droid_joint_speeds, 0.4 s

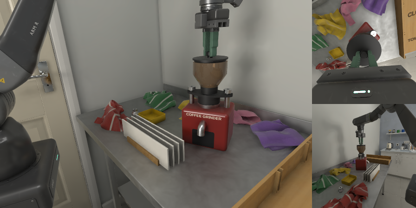R joints -4 45 45 0 90 4, 695 -23 322, 0 0 -100, -1 -100 0, 23. Torso joints 460. Base. Camera 306 -564 396, 31 88 -35, 93 -36 -7

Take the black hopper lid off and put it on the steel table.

[0.15, -0.09, 0.01, 0.00, 0.08, -0.15, 0.84, 0.000, 0.000, 0.000, 0.000]
